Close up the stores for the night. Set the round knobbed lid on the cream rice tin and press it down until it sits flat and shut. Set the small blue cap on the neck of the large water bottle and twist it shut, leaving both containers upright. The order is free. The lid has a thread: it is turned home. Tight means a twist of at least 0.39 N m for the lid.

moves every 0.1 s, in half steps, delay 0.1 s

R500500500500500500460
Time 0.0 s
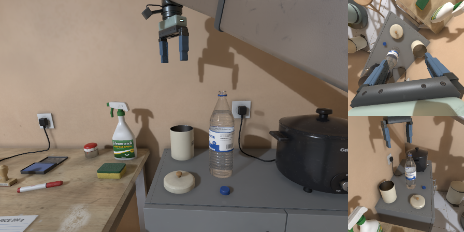C514 R500487407500600500437500577094e506440385

R500514496500496500460
R499534489500488500460
R499562480500478500500
R500586473500470500460
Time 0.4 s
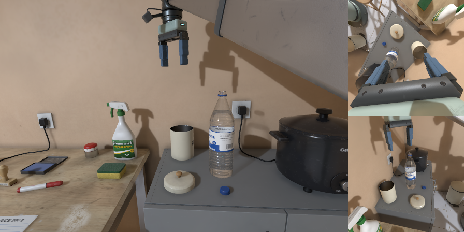C514 R500494405500600500430500572081e506446383

R502606468500464500461
R500616464500462500500
R499616462500460500500
R499618462500460500500
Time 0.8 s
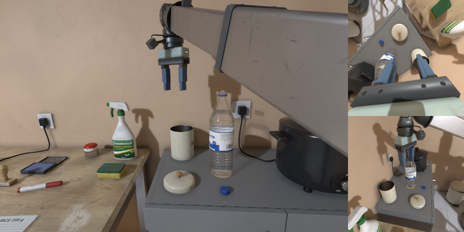C514 R500514399500600500416500554051e506462378

R501620462500460500500
R501622462500458500500
R502618463500458500500
R502618463500460500500
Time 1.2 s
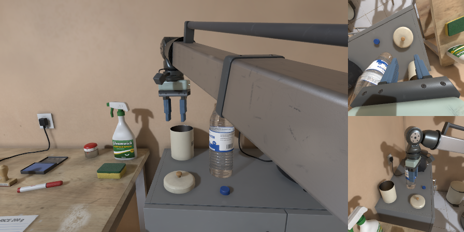C514 R499542390500600500403500523042e506490367

R501614466500462500500
R501602475500466500500
R501584484500474500500
R500562491500484500500
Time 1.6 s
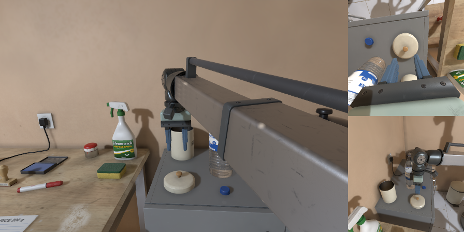C514 R500563385500600500400500499042e507510361

R499534498500492500500
R500516500
hold
hold
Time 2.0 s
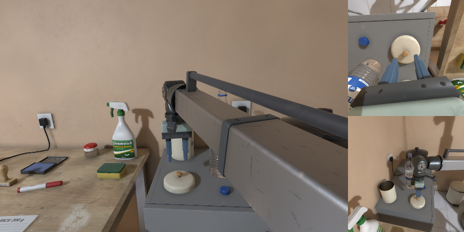C514 R500568384500600500400500495042e507514361

R501520502
R502542504
R503558505
R502562504
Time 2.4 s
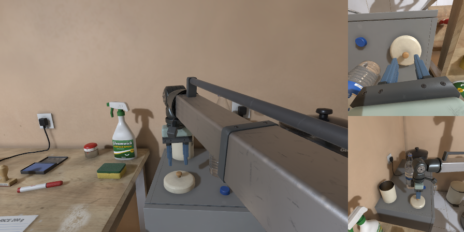C514 R500575385500600500400500496042e507520361

R501554502
R500542500
R500522500
hold
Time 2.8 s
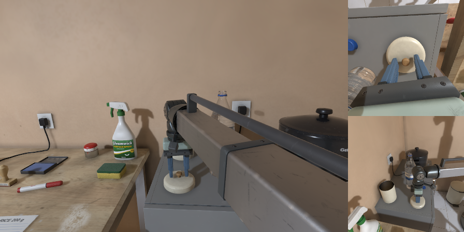C514 R500584385500600500400500496042e507528361

hold
R500500500
R500500500500500500460
R500500500500500500460
R500500500500500500460
R500500500500500500461
hold
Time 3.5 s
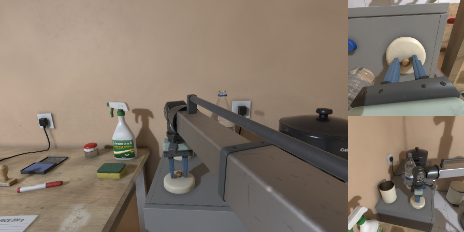C514 R500584385500600500400500496025e507528361

hold
hold
hold
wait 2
R500478500
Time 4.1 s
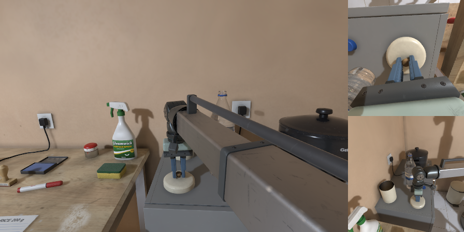C514 R500584385500600500400500496020e507528361

R500452504
R502420513
R503402523
R503390537
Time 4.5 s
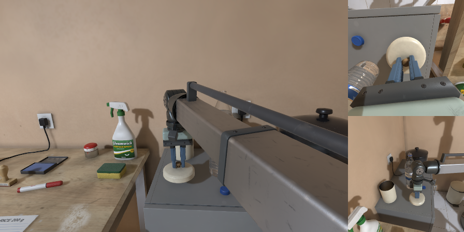C514 R500572387500600500400500496020e507520362

R504388552
R508396568
R508410581
R508434599
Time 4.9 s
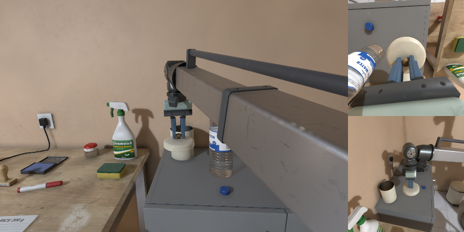C514 R502548401500600500400500496020e508496377

R510456614
R513480623
R511490624
R509502614
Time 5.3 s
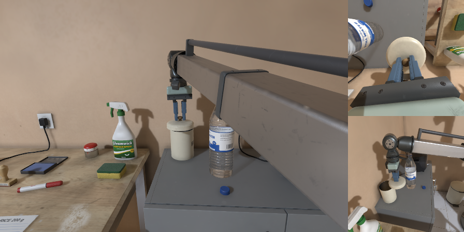C514 R504542425500600499400500496020e510490401

R509512598
R507526559
R503532528
R499522507
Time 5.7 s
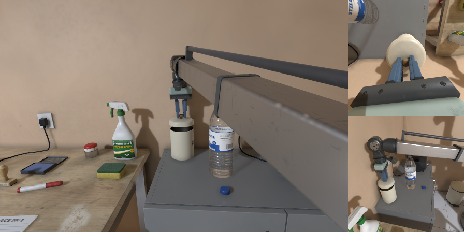C514 R506546439500600500400500496020e511494415

hold
R499502498
hold
hold
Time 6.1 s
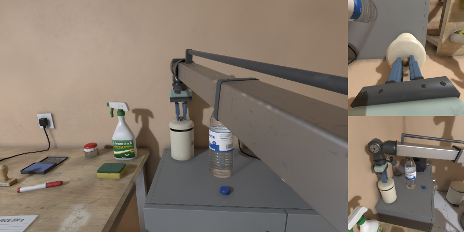C514 R506548439500600500400500496020e511495415

hold
R500506500
R500512500
R501514502
R500512500
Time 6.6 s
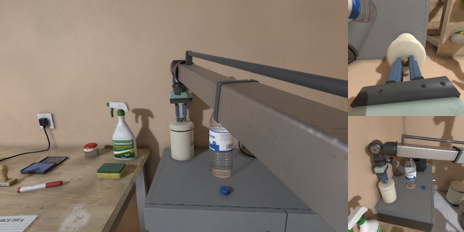C514 R506550439500600500400500496020e511496415

R500512500
R500512500
hold
R500502500
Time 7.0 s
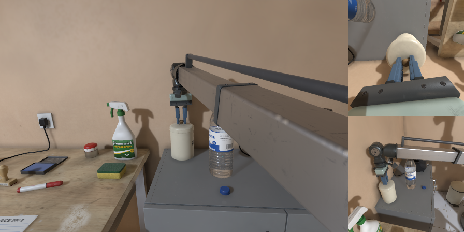C514 R506552439500600500400500496020e511499415

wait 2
R500508500
R500516500
R500522500
R500522500
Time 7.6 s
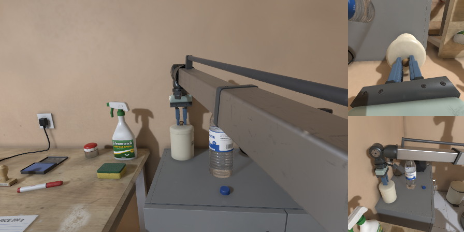C514 R506554439500600500400500496020e511500415

R500524500
R500522500
R500514500
R500506500
R500504500
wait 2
R500504500500500500528
hold
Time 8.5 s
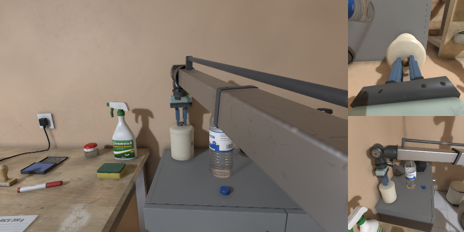C514 R506554439500600500400500496020e511500415

hold
hold
hold
hold
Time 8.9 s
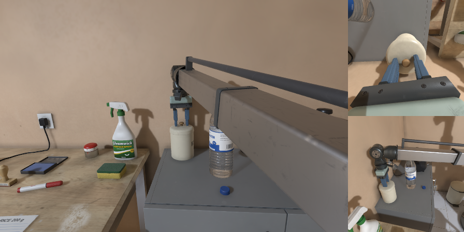C514 R506554439500600500400500496048e511501415

hold
hold
R500488496
R500468491500498500500
R501466466500482500500
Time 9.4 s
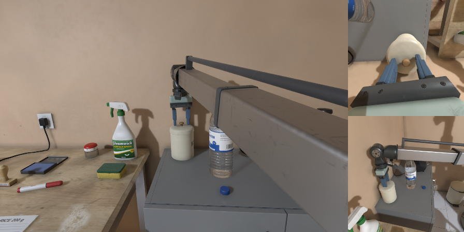C514 R506551438500600500400500495048e511498414

R504486428500452500500
R506512396500428500500
R507528382500416500500
R508534379500412500500
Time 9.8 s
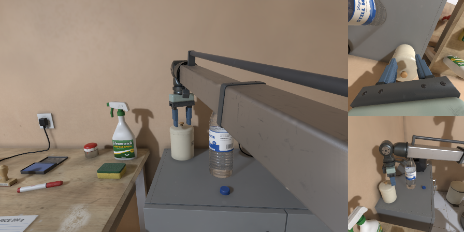C514 R506552420500600500412500453048e512499396

R508536375500410500500
R507534377500412500500
R507534377499410498500
R524534383499410498500
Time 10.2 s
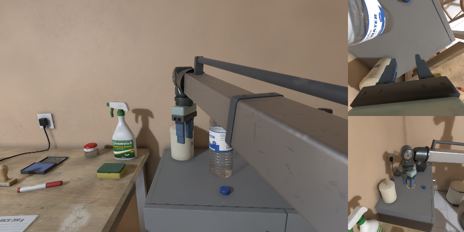C514 R508559394500600501457501410048e514506370

R547534393500410500500
R576532412498410501500
R600530436500410500500
R605532460499414498500
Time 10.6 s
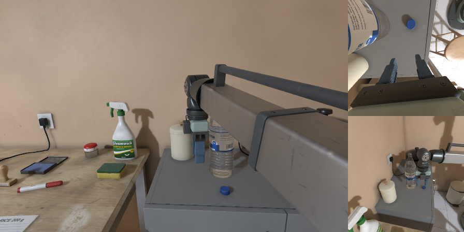C514 R522566376500600500519501402048e527512352

R596538472499422498500
R566544484500440500500
R536544491500462500500
R510534497500482500500
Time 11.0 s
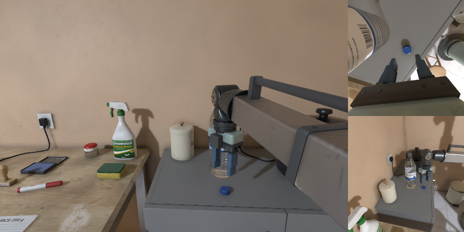C514 R536574371499600500559501420048e540520347

R503516501499494498500
hold
hold
hold
R497518499
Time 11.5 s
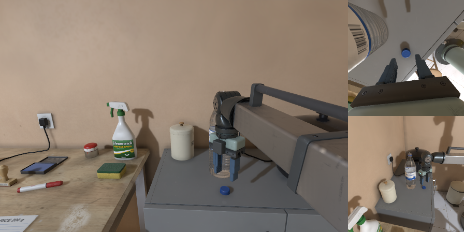C514 R537576372500600500562500421048e540522347

R497538499
R500552500
R500554500
R500546500
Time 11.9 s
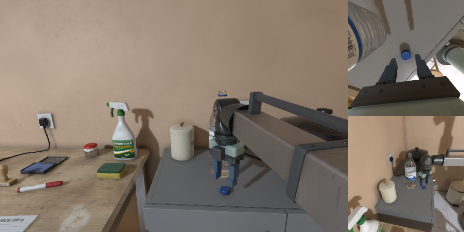C514 R536585372500600500562500421048e540530347

R500536500
R500520500
hold
hold
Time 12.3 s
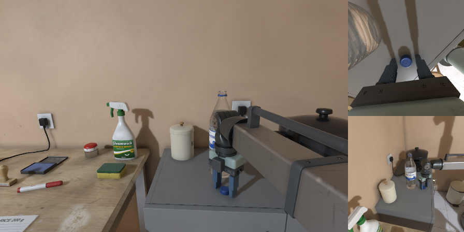C514 R536591371500600500562500421048e540534347

hold
R500500500500500500460
R500500500500500500460
R500500500500500500460
hold
R500500500500500500460
R500500500500500500465
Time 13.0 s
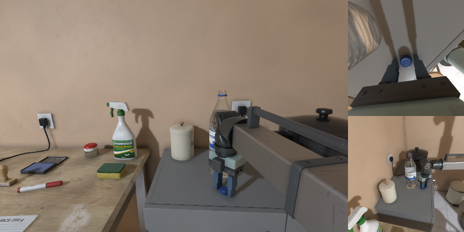C514 R536591371500600500562500421031e540534347

hold
hold
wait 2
R500476500
R500446500
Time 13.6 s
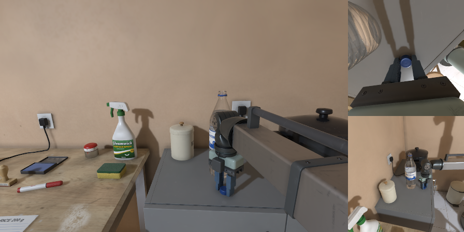C514 R536589372500600500562500421030e540533347

R500412500
R500392500
R500376500
R500370500
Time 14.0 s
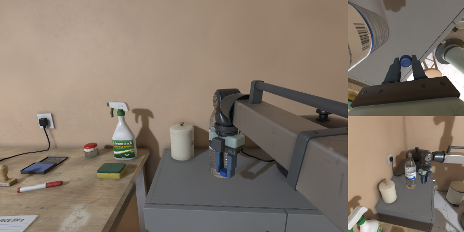C514 R536568372500600500562500421030e540514347

R501368502500492500500
R501370506500482500500
R498370519500468500500
R495376534500460500500
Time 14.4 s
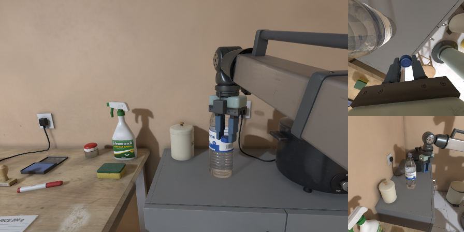C514 R536541373500600501571500429030e539490349

R492380547498456501500
R492380555498456501500
R494392555500458500500
R494400550500462500500
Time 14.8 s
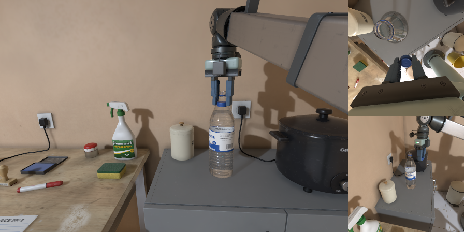C514 R535516384500600500589500455030e538467361

R494426537500472500500
R495452525500482500500
R499476512500490500500
hold
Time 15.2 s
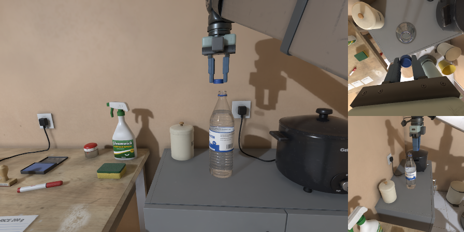C514 R534504389500600500595500469030e537457367

R500500500
hold
R501502502
R510506515
R518510531
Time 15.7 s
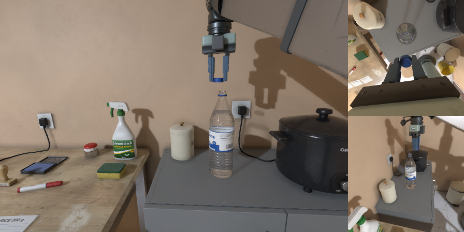C514 R535505390500600500595500469030e538457368

R524514544
R525518545
R520522535
R512524519502500499500
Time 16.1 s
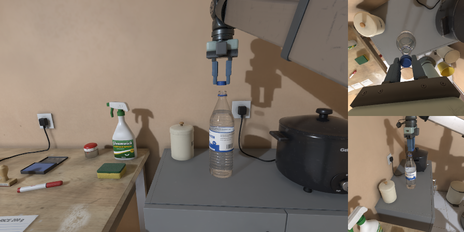C514 R540508399500600499595500469030e542460376

R506516508
hold
R500500500
hold
R500502500
R500504500
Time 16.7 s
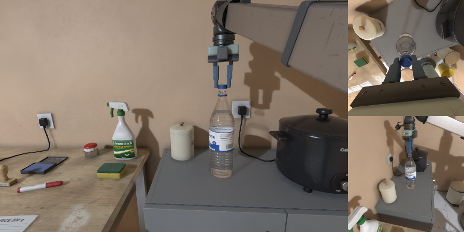C514 R540510400500600500595500469030e543462376

R500508500
R500512500
R500514500
R500514500
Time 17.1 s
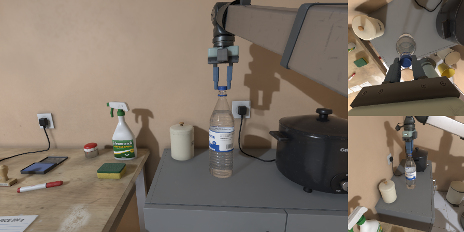C514 R540512400500600500595500469030e543464376

R500514500
R500510500
hold
hold
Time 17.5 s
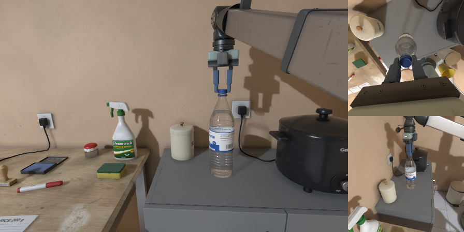C514 R540514400500600500595500469030e543465376

R500506500500528500500
R500506500500558500500
R500506500500588500500
R499506498500606500500
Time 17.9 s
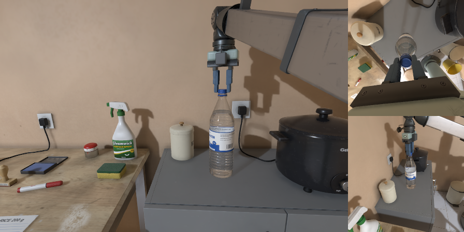C514 R541514400500600500584500446030e543465377

R500506500500616500500
R500506500500618500500
R500506500500620500500
R500506500500620500500
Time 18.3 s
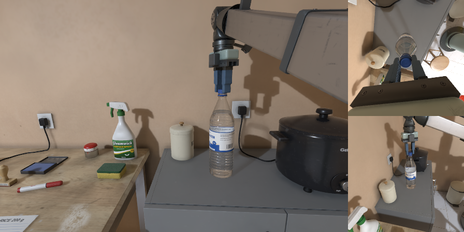C514 R540514400500600500518500402030e543466377

R500508500500618500500
R499508498500620500500
R499508498500620500500
R500508500500618500500
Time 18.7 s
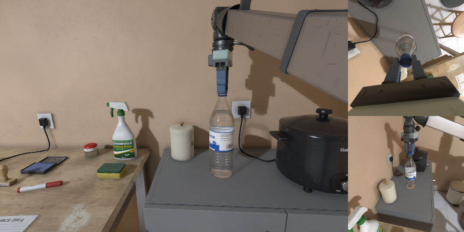C514 R540514400500600500449500414030e543466377

R500510500500618500500
R500512500500618500500
R499516498500616500500
R500520500500618500500
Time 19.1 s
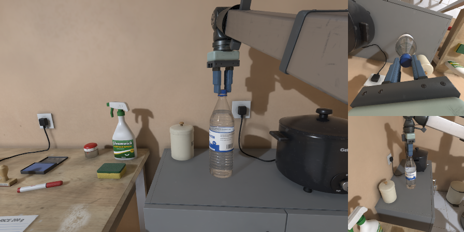C514 R541515400500600500400500490030e543466377

R500524500500618500500
R500528500500618500500
R500530500500620500500
R498534501500620500500
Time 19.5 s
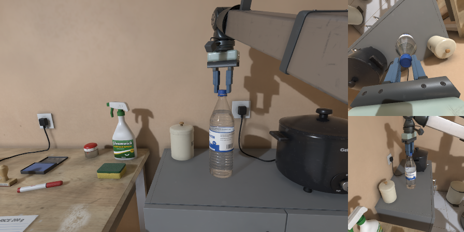C514 R541515400500600500425500566030e543466377

R498534501500620500500
R498534501500616500500
R498534501500620500500
R498534501500610500500
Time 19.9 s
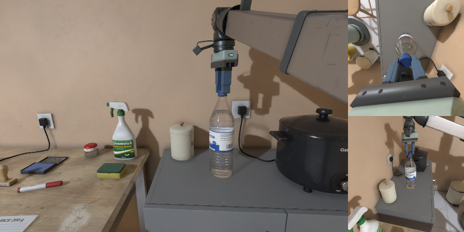C514 R541515400500600500500500600031e543466377

R498532501500572500500
R500530500500532500500
R500530500498508501500
hold
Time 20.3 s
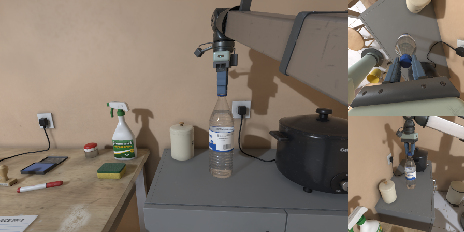C514 R540515400500600501539499592031e543467377

hold
R500516500
R500506500
R500502500
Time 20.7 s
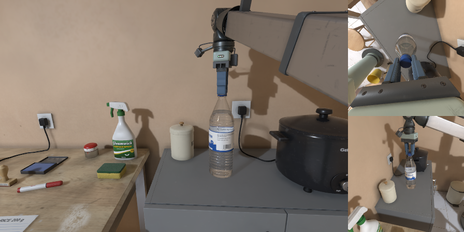C514 R540515400500600500540500592030e543466377

hold
hold
R500502500500502500520
hold
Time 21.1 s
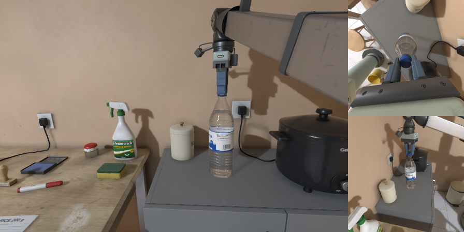C514 R540515400500600500540500591030e543466377

hold
hold
hold
hold
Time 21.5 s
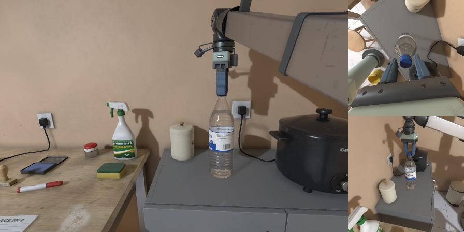C514 R540516400500600500541500591050e543467377

R501488497
R503468492
R503456467
R508464431
